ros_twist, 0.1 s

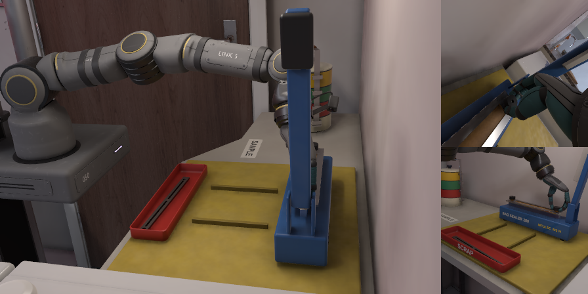R 659 -134 113, 0 0 -100, 22 -98 0, 19, tips 9 24 104, 17 55 105, 4 55 105. Base. Camera 716 -824 491, -26 89 -39, 97 25 -7

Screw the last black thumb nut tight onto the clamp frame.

twist: {linear: {x: 0.000, y: 0.000, z: 0.000}, angular: {x: 0.00, y: 0.00, z: 0.00}}
gripper: {position: 0.004}
thumb: {thumb_x: 0.001, thumb_y: -0.039, thumb_z: 0.021}
index: {index_x: 0.008, index_y: 0.023, index_z: 0.014}
middle: {middle_x: 0.000, middle_y: 0.021, middle_z: 0.010}
cmd_vel: {linear: {x: 0.000, y: 0.000}, angular: {z: 0.00}}
